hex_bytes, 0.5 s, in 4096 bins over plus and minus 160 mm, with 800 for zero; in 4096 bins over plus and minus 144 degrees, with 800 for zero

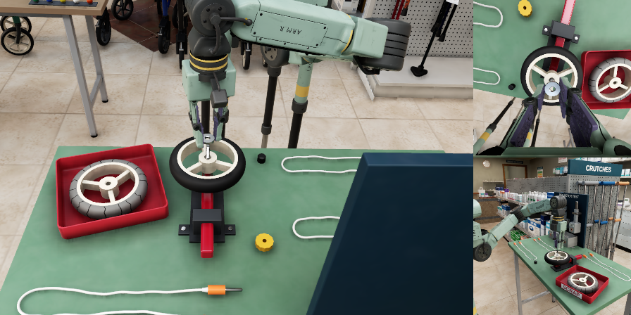R -27 514 623, 0 100 -1, -96 0 -28, 25. Camera 670, 4 68 73, 100 -6 0

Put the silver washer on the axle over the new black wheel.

7F17E9874800800800D51
